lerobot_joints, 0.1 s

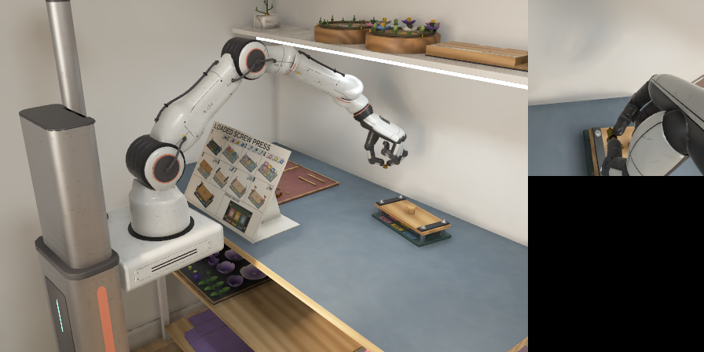R joints 6 45 71 -54 51 58, 822 -163 162, 1 -2 -100, 62 -79 2, 0, tips 25 51 155, 26 80 157, 9 64 89, -14 61 79, -31 60 72. Torso joints 572. Base. Camera -556 -1075 799, 62 68 -38, 74 -68 -1
{"j1.pos": 5.7, "j2.pos": 44.7, "j3.pos": 71.2, "j4.pos": -54.2, "j5.pos": 50.6, "j6.pos": 57.9, "grip.pos": 0, "thumb_x.pos": 24.8, "thumb_y.pos": 51.1, "thumb_z.pos": 154.9, "index_x.pos": 25.8, "index_y.pos": 80.5, "index_z.pos": 156.8, "middle_x.pos": 9.4, "middle_y.pos": 64.4, "middle_z.pos": 89.3, "ring_x.pos": -14.1, "ring_y.pos": 61.1, "ring_z.pos": 79.4, "little_x.pos": -31.2, "little_y.pos": 59.6, "little_z.pos": 72.0, "t1.pos": 571.7, "forward.pos": 0.0, "left.pos": 0.0, "turn_left.pos": 0.0}

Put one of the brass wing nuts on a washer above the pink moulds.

{"j1.pos": 9.4, "j2.pos": 48.2, "j3.pos": 68.0, "j4.pos": -50.7, "j5.pos": 44.6, "j6.pos": 53.2, "grip.pos": 0, "thumb_x.pos": 25.0, "thumb_y.pos": 59.1, "thumb_z.pos": 151.5, "index_x.pos": 27.8, "index_y.pos": 73.2, "index_z.pos": 152.4, "middle_x.pos": 9.4, "middle_y.pos": 64.5, "middle_z.pos": 89.4, "ring_x.pos": -14.3, "ring_y.pos": 61.5, "ring_z.pos": 79.2, "little_x.pos": -30.5, "little_y.pos": 58.9, "little_z.pos": 72.8, "t1.pos": 571.7, "forward.pos": 0.0, "left.pos": 0.2, "turn_left.pos": 0.0}
